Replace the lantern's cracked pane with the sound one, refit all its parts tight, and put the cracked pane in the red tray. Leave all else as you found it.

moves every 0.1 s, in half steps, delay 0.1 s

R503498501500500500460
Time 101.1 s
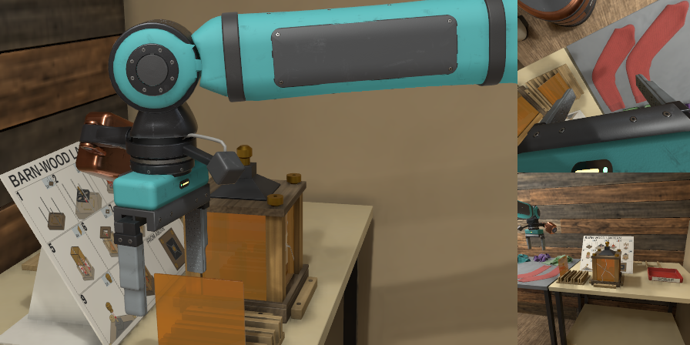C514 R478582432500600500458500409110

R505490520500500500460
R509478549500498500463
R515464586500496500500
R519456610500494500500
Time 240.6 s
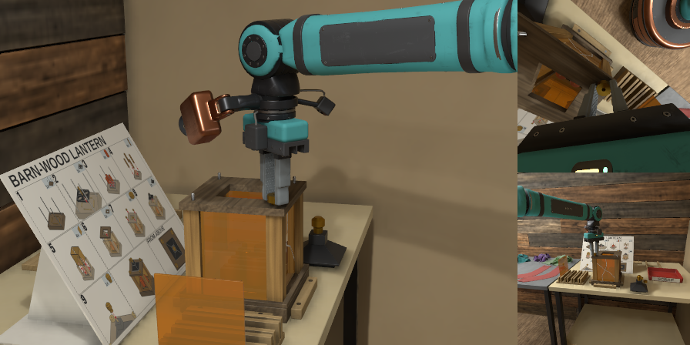C514 R509587527500600500572500430023

R501496499500358500500
R502496499500356500500
R502496499500356500500
R502496500500364500500
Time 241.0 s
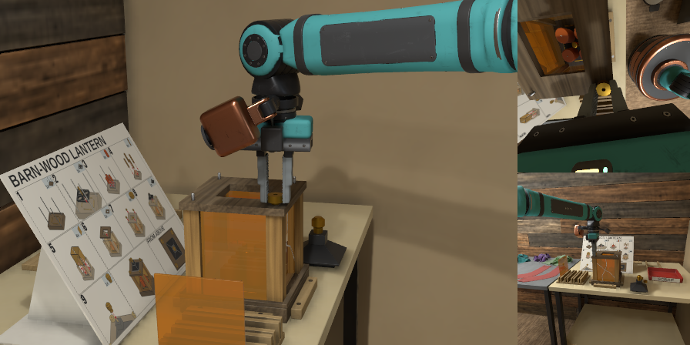C514 R509587527500600500600500495023

R502496498500402500500
hold
hold
hold
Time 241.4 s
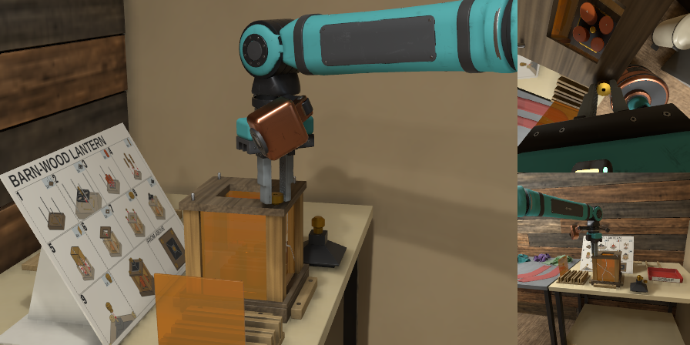C514 R509587527500600500589500546023

hold
hold
R503496499501506498510
R503496499501518498500
R501496498500558500500
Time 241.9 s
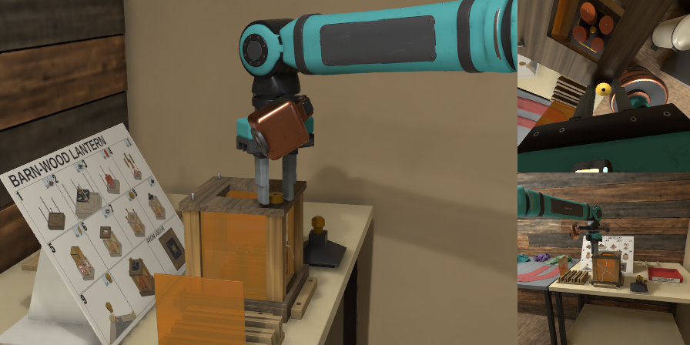C514 R509586527500600500589500545033

R501498498502598501500
R501498498502628501500
R502498498500638500500
R502498498500642502500
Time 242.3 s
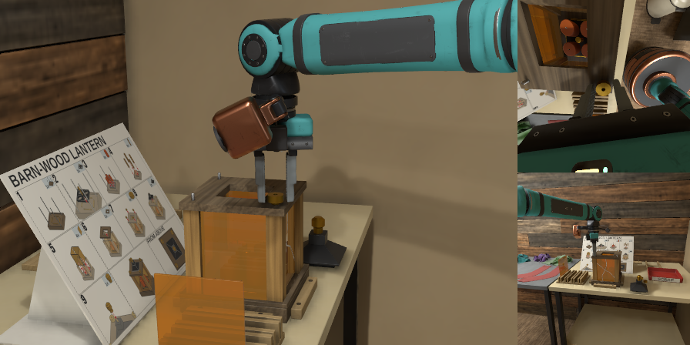C514 R509586527501600501600499493033

R502498498500642502500
R501498497501642502500
R501498497501642502500
R501498499501642501500
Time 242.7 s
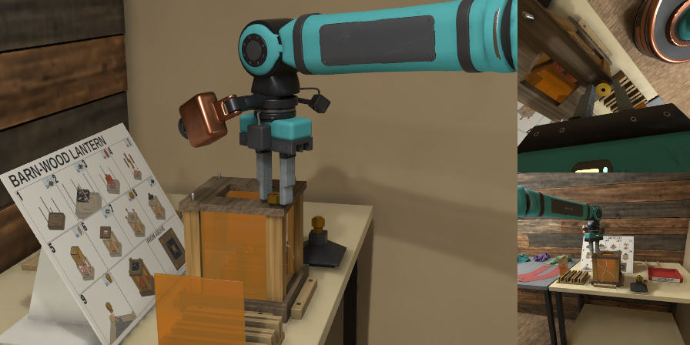C514 R509586527500600500563500422033

R501498498502644501500
R501496498502644501500
R500498498500642500500
R502498498500642500500
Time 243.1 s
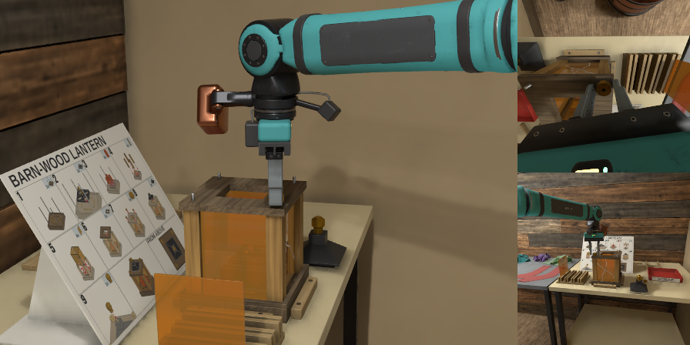C514 R509586527500600500475500403033

R502498500500642500500
R502496499503642501500
R502496499503642500500
R501498498502642501500
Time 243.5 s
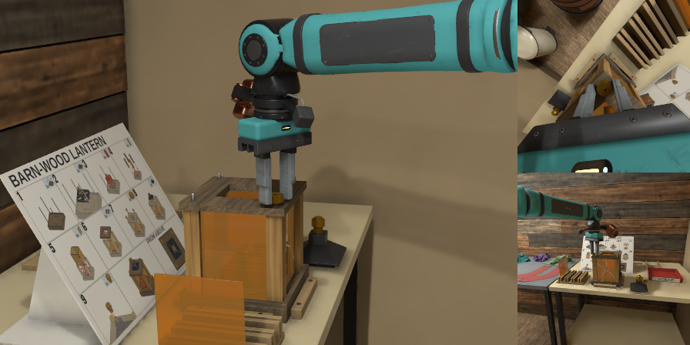C514 R509586528500600500418500443033

R501498498500644500500
R501498498500644500500
R500498498500644500500
R502498498500642500500
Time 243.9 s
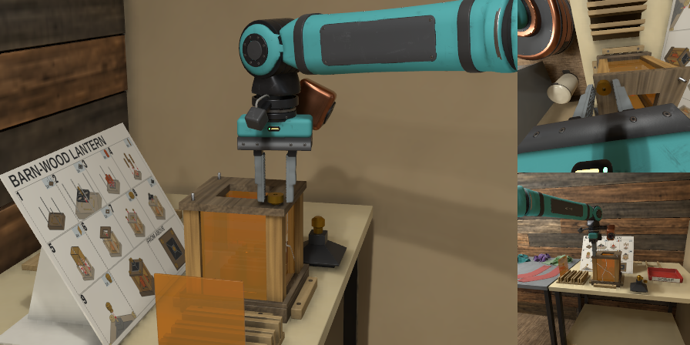C514 R509586528500600501403500522033

R501498497500642500500
R502498499500642500500
R501498499499642501500
R501498498499642502500
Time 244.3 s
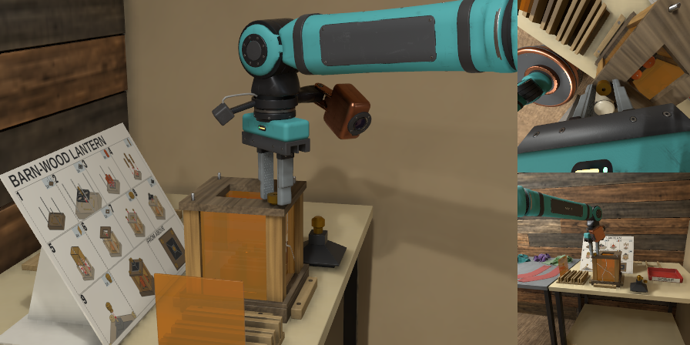C514 R509586528500600501459499591033

R502498496499636502500
R502498498500606500500
R502498498500568500480
R502496500500522500500
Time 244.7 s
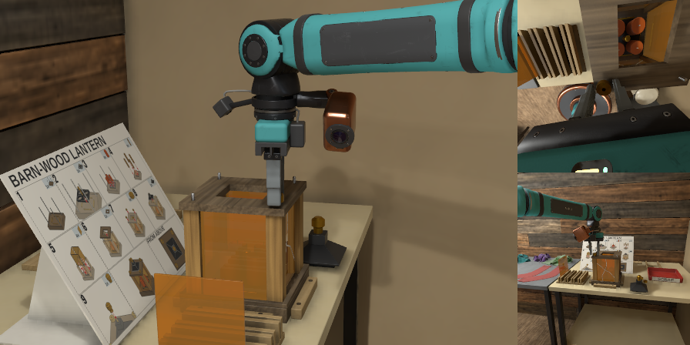C514 R509586527500600501523499597024

R501496498500484500500
R501496498500436500500
R501496498500398500500
R502496498500370500500
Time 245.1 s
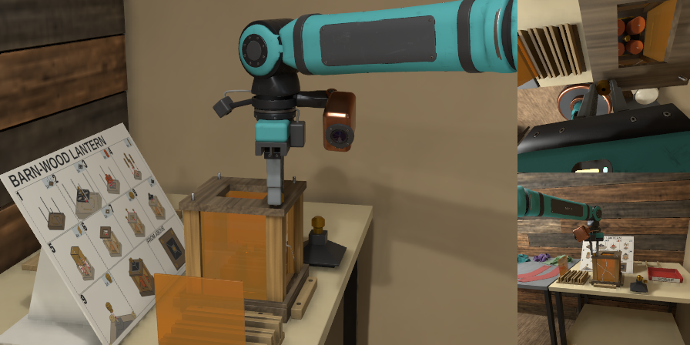C514 R509586527500600501507499600023

R502496498500360498500
R500496498500356498500
R501496498501356498500
R501496498500356500500
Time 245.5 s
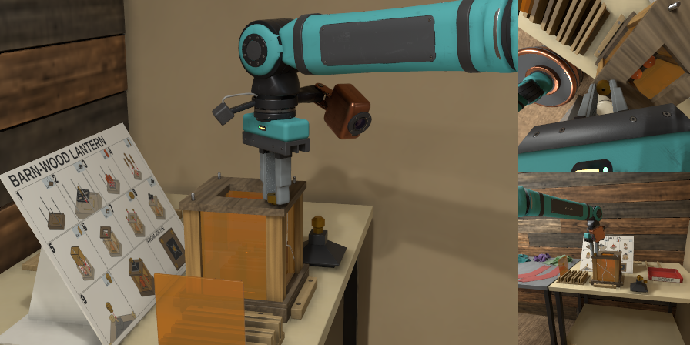C514 R509586528500600500434500575023

R501496499500356500500
R501496497500356500500
R501496497500356500500
R502496498500356500500
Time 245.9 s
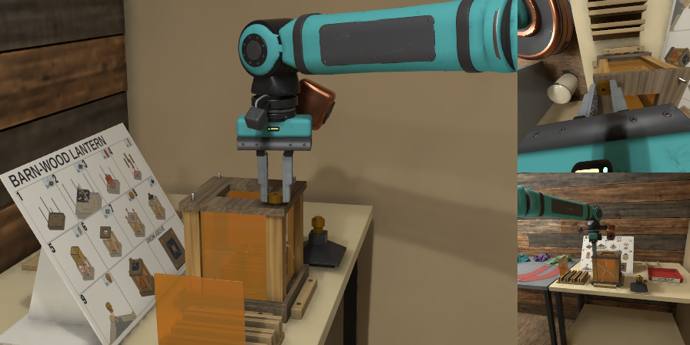C514 R509586528500600500400500491023

R502496496500356500500
R503496497500356500500
R504496497501356498500
R503496497501356498500
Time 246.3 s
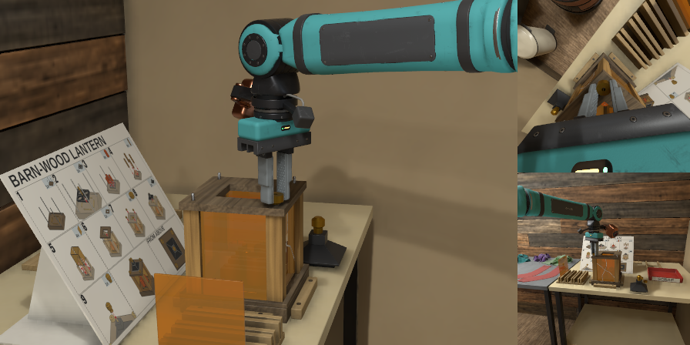C514 R509586528500600500431500427023

R503496498502356499500
R504496498500356500500
R503496497500356498500
R504496498500358498500
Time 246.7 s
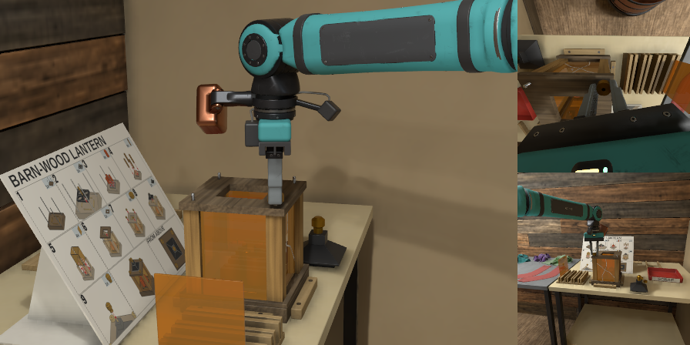C514 R509586527500600500518500402023

R502496498500358498500
R503496499501356498500
R503496499501356498500
R503496500501356499500
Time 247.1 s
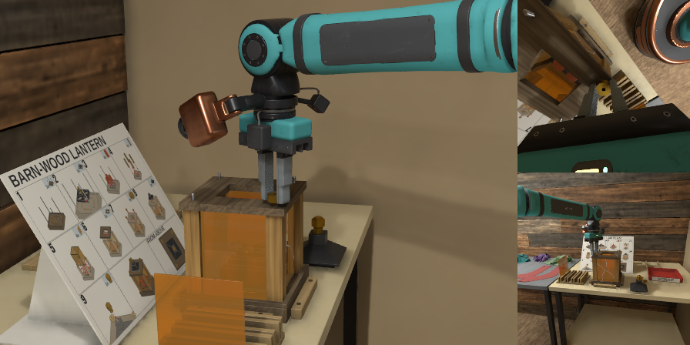C514 R509586527500600500584500446023

R502496499500356500500
R502496499499356498500
R502496500500364498500
R502496500500402498500
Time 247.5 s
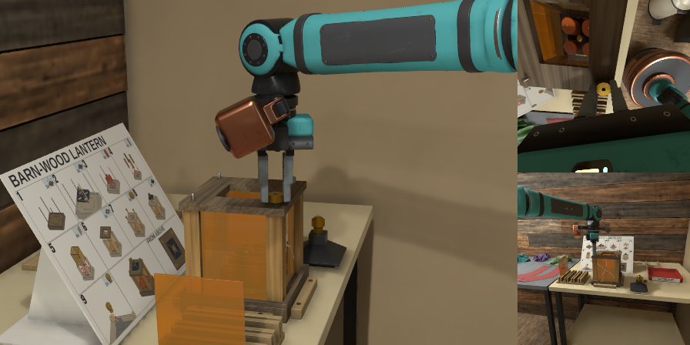C514 R509586527500600500597500525023

hold
hold
hold
hold
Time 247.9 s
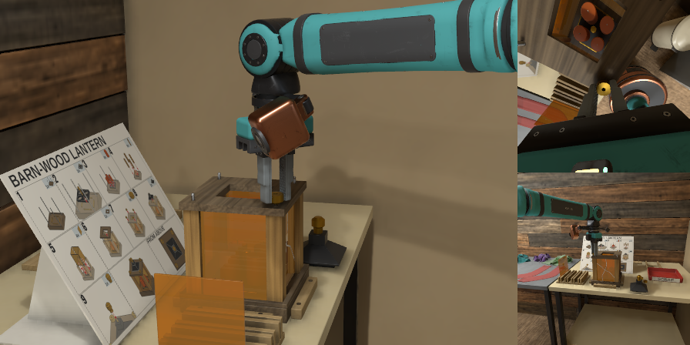C514 R509586527500600500588500547023

hold
R503496499502506501510
R503496499502520501500
R501496498500558500500
R501498498500598500500
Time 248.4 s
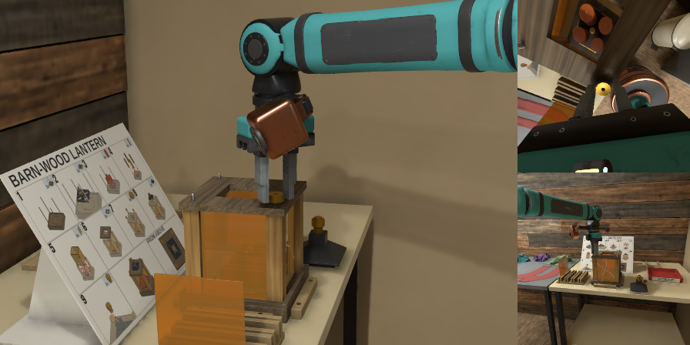C514 R509586528500600500591500542033

R501498498500628500500
R502498499500640500500
R502498498500642500500
R502498498500642502500
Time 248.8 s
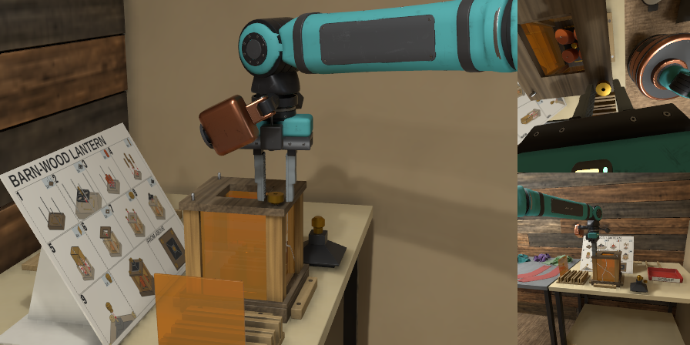C514 R509586527500600500596500473033

R501498497501642502500
R502496499501644502500
R501498499501644501500
R501498498502644501500
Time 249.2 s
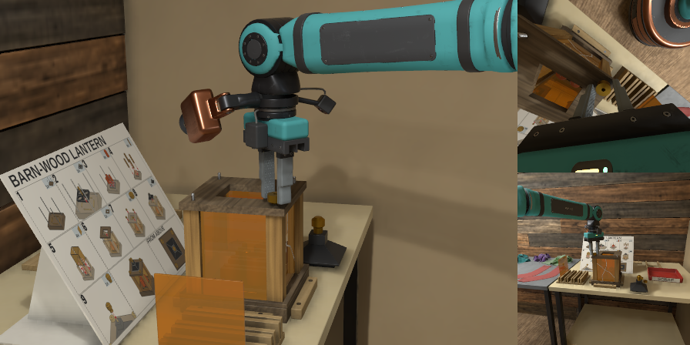C514 R509586528500600500546500411033

R501498498502642501500
R500496498500642500500
R502498498500642500500
R501498498500642500500
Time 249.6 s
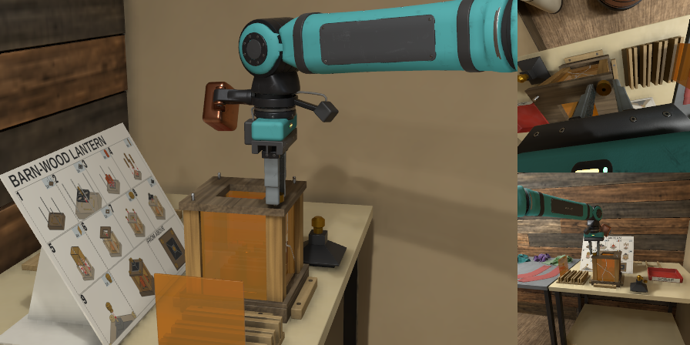C514 R509586528500600500456500410033

R501498497503642501500
R502496499501644502500
R501498498502644501500
R501498498500644500500
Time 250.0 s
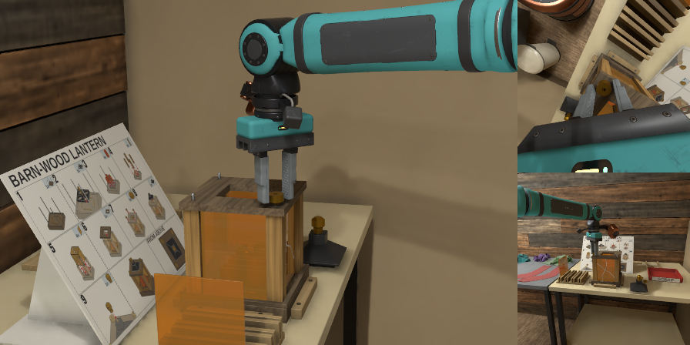C514 R509586528499600501404500471033

R501498498500642500500
R500498498500642500500
R502498498500642500500
R501498497500642500500
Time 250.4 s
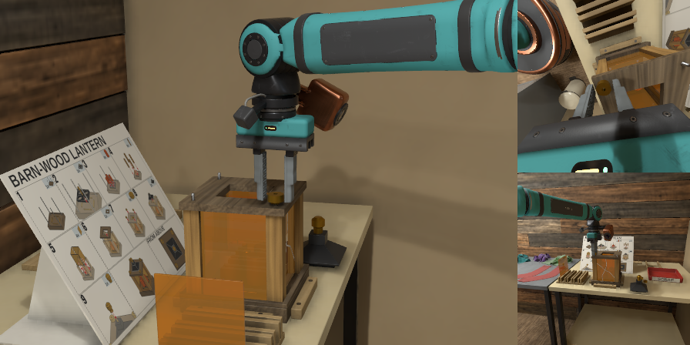C514 R509586527500600501414499551033

R502498499498642501500
R501498499499642501500
R503498500499644502500
R501498498500638500500
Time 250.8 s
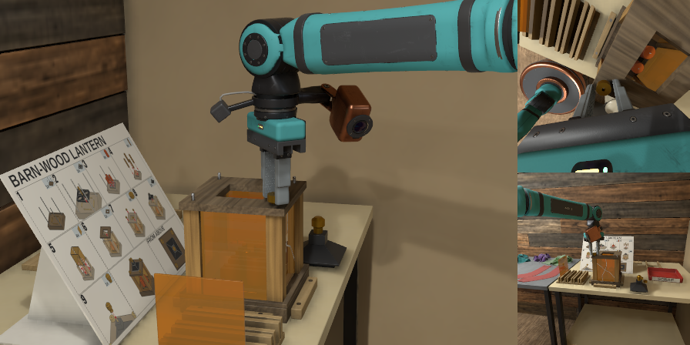C514 R509586528500600501468499595033

R502496498500606500500
R502496498498566500480
R502496498498522500500
R501498498500484500500
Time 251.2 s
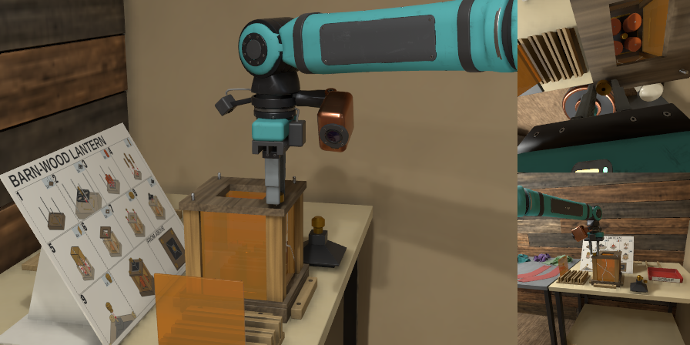C514 R509586527500600501525499597024

R501498498500438500500
R501498498500398500500
R502498498500372500500
R500498498500362500500
